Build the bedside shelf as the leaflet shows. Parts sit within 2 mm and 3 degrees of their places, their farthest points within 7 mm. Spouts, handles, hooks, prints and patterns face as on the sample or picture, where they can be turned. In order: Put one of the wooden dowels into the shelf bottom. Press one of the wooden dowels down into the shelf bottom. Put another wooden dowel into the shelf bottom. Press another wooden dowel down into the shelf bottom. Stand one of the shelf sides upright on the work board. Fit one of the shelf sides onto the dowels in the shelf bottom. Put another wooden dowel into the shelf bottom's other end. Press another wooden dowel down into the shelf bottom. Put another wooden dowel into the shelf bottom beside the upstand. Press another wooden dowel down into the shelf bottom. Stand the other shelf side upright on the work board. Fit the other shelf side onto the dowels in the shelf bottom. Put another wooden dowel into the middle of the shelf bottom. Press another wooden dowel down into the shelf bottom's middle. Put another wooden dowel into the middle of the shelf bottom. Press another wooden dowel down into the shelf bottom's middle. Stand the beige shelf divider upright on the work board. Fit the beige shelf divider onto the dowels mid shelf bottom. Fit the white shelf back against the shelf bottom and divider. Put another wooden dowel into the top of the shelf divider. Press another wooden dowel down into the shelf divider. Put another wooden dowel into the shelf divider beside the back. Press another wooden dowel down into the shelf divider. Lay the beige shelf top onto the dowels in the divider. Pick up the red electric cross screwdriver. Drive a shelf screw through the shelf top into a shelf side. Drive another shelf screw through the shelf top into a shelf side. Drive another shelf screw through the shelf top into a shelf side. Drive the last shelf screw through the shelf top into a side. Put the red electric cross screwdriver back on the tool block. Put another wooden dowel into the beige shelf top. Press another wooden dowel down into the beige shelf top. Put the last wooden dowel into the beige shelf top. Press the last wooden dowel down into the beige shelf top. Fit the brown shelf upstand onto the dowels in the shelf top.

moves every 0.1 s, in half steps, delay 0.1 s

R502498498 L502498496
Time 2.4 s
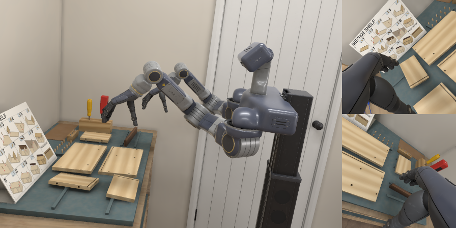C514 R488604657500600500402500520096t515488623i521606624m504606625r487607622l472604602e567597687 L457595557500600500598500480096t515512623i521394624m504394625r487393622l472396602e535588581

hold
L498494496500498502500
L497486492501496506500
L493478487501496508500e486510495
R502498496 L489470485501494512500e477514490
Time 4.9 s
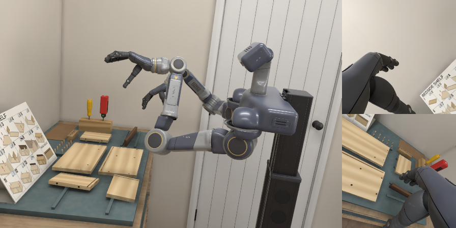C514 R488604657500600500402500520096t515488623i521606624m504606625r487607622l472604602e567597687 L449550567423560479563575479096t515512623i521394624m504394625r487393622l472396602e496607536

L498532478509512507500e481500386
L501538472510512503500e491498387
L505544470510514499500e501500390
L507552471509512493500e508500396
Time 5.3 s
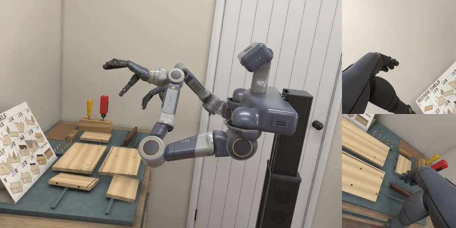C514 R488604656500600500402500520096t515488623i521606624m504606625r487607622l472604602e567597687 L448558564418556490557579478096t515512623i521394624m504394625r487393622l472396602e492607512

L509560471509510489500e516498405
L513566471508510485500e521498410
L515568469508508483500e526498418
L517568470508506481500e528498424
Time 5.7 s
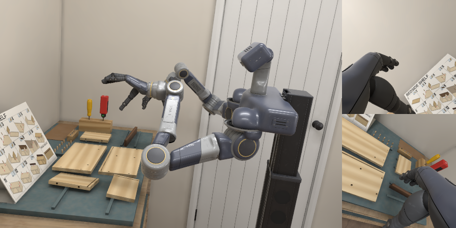C514 R488604656500600500402500520096t515488623i521606624m504606625r487607622l472604602e567597687 L449572558422562500561576478096t515512623i521394624m504394625r487393622l472396602e496607490

L519568470508504481500e531498431
L521564472506504481500e532498439
L523560474506502481500e529498449
L523554474506500481500e526498456
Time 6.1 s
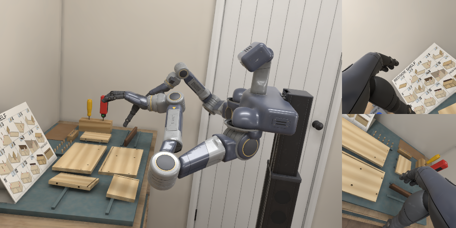C514 R488603656500600500402500520096t515488623i521606624m504606625r487607622l472604602e567597687 L453587553431572507570569479096t515512623i521394624m504394625r487393622l472396602e503606475

L520544478506500482500e524498464
L518538482505500486500e523498468
L516530485503500490500e519500476
L511520489503498492500e512500485
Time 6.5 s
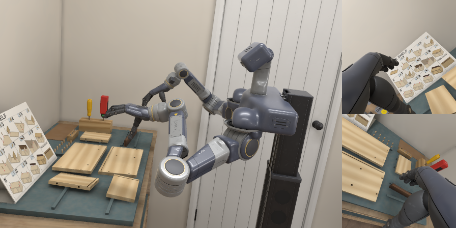C514 R488603656500600500402500520096t515488623i521606624m504606625r487607622l472604602e567597687 L458598548441580510578560482096t515512623i521394624m504394625r487393622l472396602e508606466

L509510495503500494500e504500496
L504504498e502500496
hold
L502498498
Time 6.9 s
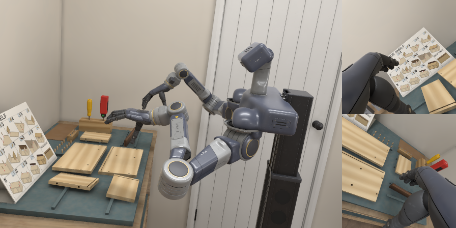C514 R488604656500600500402500520096t515488623i521606624m504606625r487607622l472604602e567597687 L460601547444582512580557484096t515512623i521394624m504394625r487393622l472396602e510606464

hold
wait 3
L504498498
hold
hold
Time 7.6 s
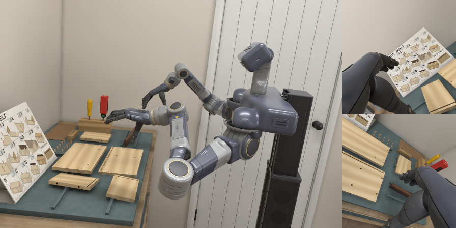C514 R488603656500600500402500520096t515488623i521606624m504606625r487607622l472604602e567597687 L460601547444582512580557483096t515512623i521394624m504394625r487393622l472396602e510606464

hold
B501498503
B506491511
B512481524
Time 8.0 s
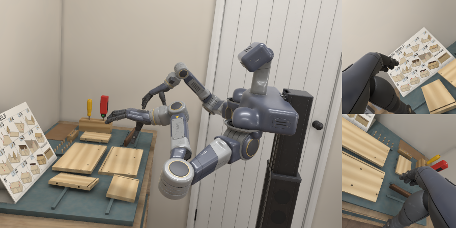C514 R488603656500600500402500519096t515488623i521606624m504606625r487607622l472604602e567597688 L460601546444582511580557484096t515512623i521394624m504394625r487393622l472396602e510606464

B519471537
L497500510 B526463549
B531456558
B535451564
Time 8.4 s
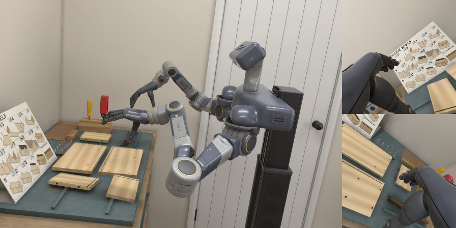C514 R470603657500600500400500507096t515488623i521606624m504606625r487607622l472604602e548597696 L456601545443582504582557494096t515512623i521394624m504394625r487393622l472396602e515606468

B537449568
B537449569
B535451566
B533454561
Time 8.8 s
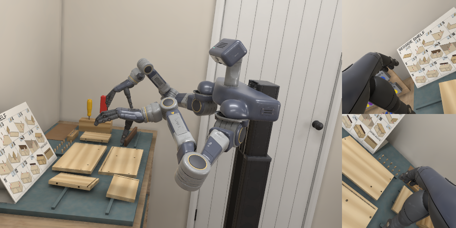C514 R440604654500600500401500486096t515488623i521606624m504606625r487607622l472604602e509597708 L449601541443582492581557511096t515512623i521394624m504394625r487393622l472396602e523606478

B529459554
B523467545
B516476533
B510485519
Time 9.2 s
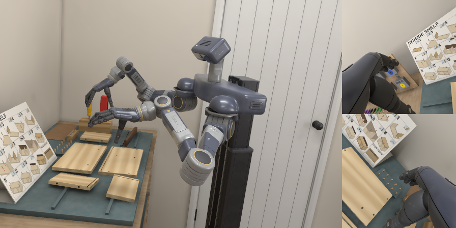C514 R418604648501600500404501471096t515488623i521606624m504606625r487607622l472604602e476597712 L445601538445582484579557523096t515512623i521394624m504394625r487393622l472396602e529606487

hold
hold
hold
hold
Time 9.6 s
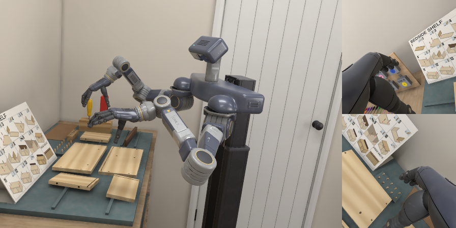C514 R416603646500600500405500469096t515488623i521606624m504606625r487607622l472604602e469597712 L445601537445582483578557525096t515512623i521394624m504394625r487393622l472396602e530606489

hold
hold
hold
Ri501500500r500487501l500497502
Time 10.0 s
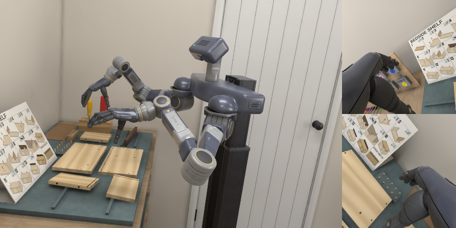C514 R416604646500600500405500469096t515488623i521606624m504606625r487607622l472604602e469597712 L444601537446582483578557525096t515512623i521394624m504394625r487393622l472396602e529606489

Ri502500500m501500500r500460494l502476507
Rm502500500r502439468l506444494
Ri502500500m502500500r503448451l507439465
Rr502475452l504461454
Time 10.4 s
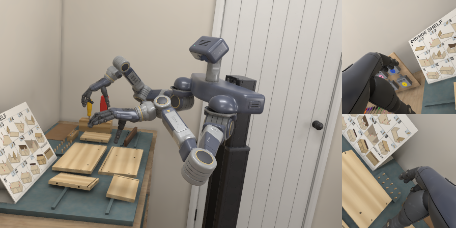C514 R416603646500600500405500469096t515488623i523605624m505606625r488553604l476562606e469597712 L445601537446582483578557525096t515512623i521394624m504394625r487393622l472396602e529606489

Rr501495473l502490464
Rl500500488
Rt500501501i500497501m500498500l501501494
R498504498500498500500t500510501i500487501m500490500
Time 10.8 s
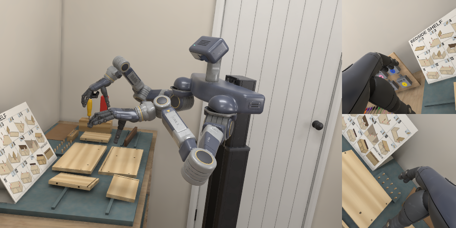C514 R416603646500600500405500469096t515488623i524605624m506606625r490540567l478538563e469597712 L445601537446582483578557525096t515512623i521394624m504394625r487393622l472396602e529606489

R492514495500496500500t500511501i500486501m500488500
R481530490500490500500t500515501i500488500m500488500
R468548483500484500500t500513500i500490499m500488500
R454564477500480500500t500513500i500489500m500488500
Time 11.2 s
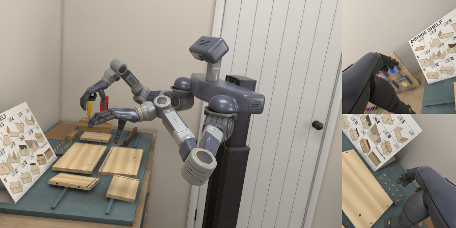C514 R412608645500600500407500464075t515502624i524590626m506593625r490540566l479539559e469600711 L445601537446582483578557525096t515512623i521394624m504394625r487393622l472396602e529606489

R446574474500476502500t500513500i500488500m500488500
R443580472500474502500t500512500i500488500m500488500e490538477
R443582470500474502500t500510500i500488500m500488500
R443580470500474502500t500509500i500488500m500488500 L504498500
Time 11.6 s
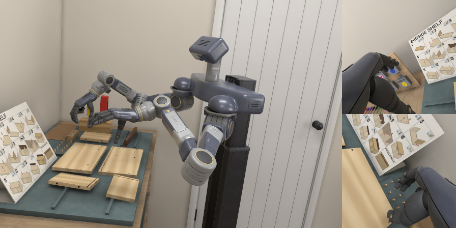C514 R400625639501600500415501448044t515517624i524575625m506578625r490540566l479539559e467609706 L445601537446582483578557525096t515512623i521394624m504394625r487393622l472396602e529606489

R443580472500474502500t500509500i500495500m500489500
R444580472500474500500t500509500i500495500m500495500
R446580473498476500500t500503500m500496500
R456570477498480502500t500501500i500499500m500499500e480514460
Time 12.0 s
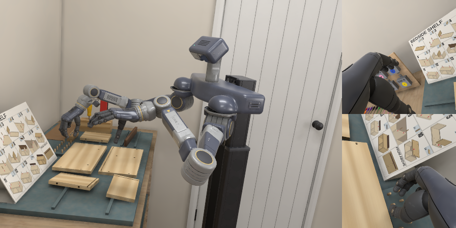C514 R387643632501600501427501432024t515527624i524566626m506566625r490540566l479539559e463615698 L445601537446582483578557525096t515512623i521394624m504394625r487393622l472396602e529606489

R467556485500484502500t501508498i499495499m500494498r500500498l500500499
R481538490500490502500t500501500i500499500m500499500r500500499l500500501
R492522495t500509498i499495499m500496499r500500499l500500499
R500508500t499498501i500502500m500502501r500500501l500500501
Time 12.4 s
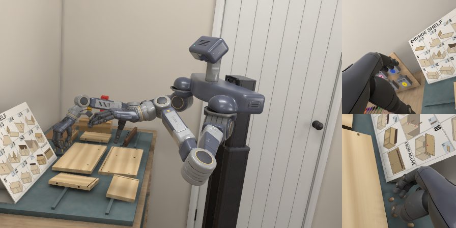C514 R381655629501600500434501425017t516531624i523563625m506563625r490540565l479539559e460618691 L445601537446582483578557525096t515512623i521394624m504394625r487393622l472396602e529606489

hold
hold
R502498500
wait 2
R504496498
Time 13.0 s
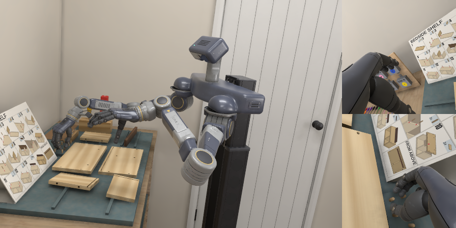C514 R381655629500600500434500425019t515530625i523565625m506564625r490540566l478539560e460619691 L445601537446582483578557525096t515512623i521394624m504394625r487393622l472396602e529606489

hold
hold
R504510502t500502500m500498500
R504520502t500506500i500496500m500495500
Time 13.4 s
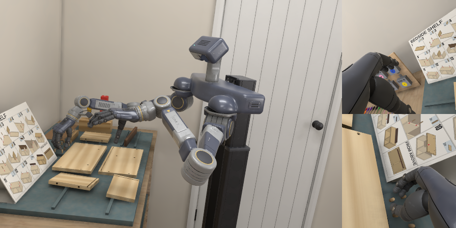C514 R381655629500600500434500425019t515530625i523565625m506564625r490540566l478539560e460619691 L445601537446582483578557525096t515512623i521394624m504394625r487393622l472396602e529606489

R502520500
R502512500t500505500i500496500m500495500
R502506500t500505500i500496500m500495500
Rt500505500i500496500m500495500
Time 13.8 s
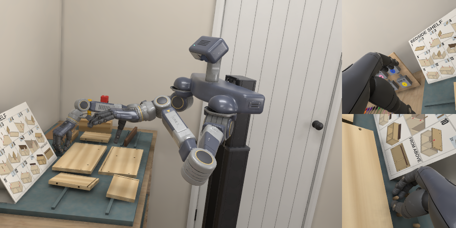C514 R381659629500600500434500425008t515536625i523561625m506559625r490540566l478539560e461621690 L445601537446582483578557525096t515512623i521394624m504394625r487393622l472396602e529606489

Rt500505500i500496500m500495500
Rt500505500i500496500m500495500
Rt500501500i500495500m500496500
Rt500504499i500499500m500499499r500500499l501500499
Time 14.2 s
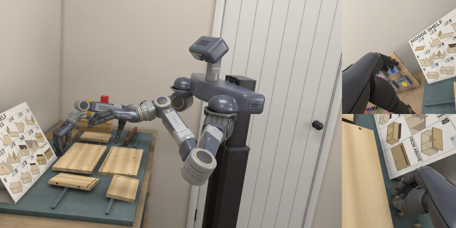C514 R381659629500600500434500425000t515540625i524557626m506553626r490540566l478539560e461621690 L445601537446582483578557525096t515512623i521394624m504394625r487393622l472396602e529606489

Rm500501499
Rr500500498l500500498
Rt501503499
hold
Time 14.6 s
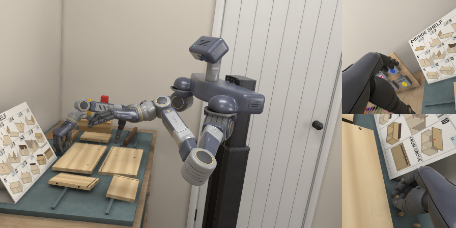C514 R381659629500600500434500425000t515541625i524557626m506554625r490540565l479539558e461621690 L445601537446582483578557525096t515512623i521394624m504394625r487393622l472396602e529606489

hold
R502496500
R502492500
R502482500
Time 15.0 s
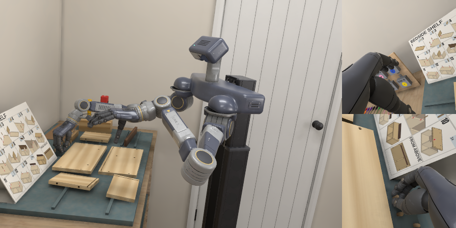C514 R381659629500600500434500425000t515542625i524557626m506554625r490540564l478539558e461621690 L445601537446582483578557525096t515512623i521394624m504394625r487393622l472396602e529606489

R504474498
R508466497500498500500
R517462494500496500500
R538468482500490500500e503490512
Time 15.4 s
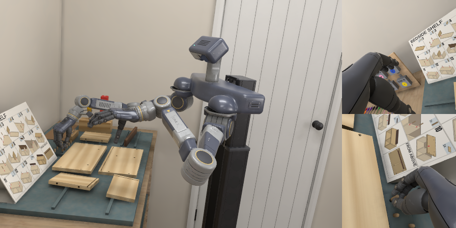C514 R382653629500600500435500424000t515542625i524557626m506554625r490540564l478539558e460619691 L445601537446582483578557525096t515512623i521394624m504394625r487393622l472396602e529606489

R563478470500482500500
R584488460500476500500
R595496453500472500500
R597500452500472500500
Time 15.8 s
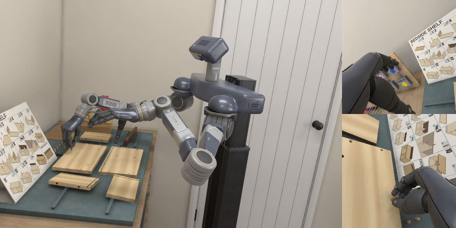C514 R396649622500600500446500416000t515542625i524557626m506554625r490540564l478539558e463620694 L445601537446582483578557525096t515512623i521394624m504394625r487393622l472396602e529606489

R597500452500472500500e512516505
R597498452500472498500e508510503
R599498452500472498500e506512497
R599500452498472498500e505514492
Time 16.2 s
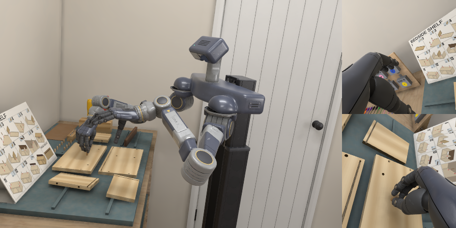C514 R417649611500600500465500406000t515542624i524557626m506554625r490540564l478539558e466624696 L445601537446582483578557525096t515512623i521394624m504394625r487393622l472396602e529606489

R597500452500472498500
R597500452500472500500
R597502452500470500500
R597508452500470500500
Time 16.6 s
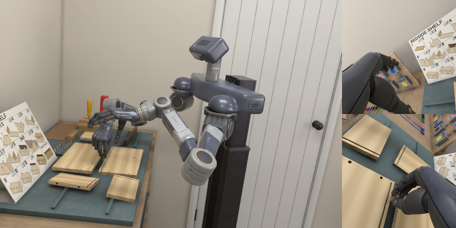C514 R439650600500600500486500401000t515542624i524557626m506554625r490540564l478539558e466627693 L445601537446582483578557525096t515512623i521394624m504394625r487393622l472396602e529606489

R597510453500472498500e490508475
R593510455498474498500e489506473
R587510458498476500500
R565508468500482500500
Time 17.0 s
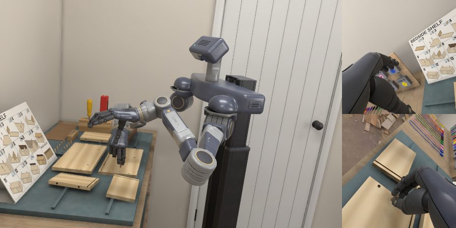C514 R459652590500600500507500400000t515542624i524557626m506554625r490540564l478539558e465629688 L445601536446582483578557525096t515512623i521394624m504394625r487393622l472396602e529606489

R540504480500488500500
R519502492
hold
hold
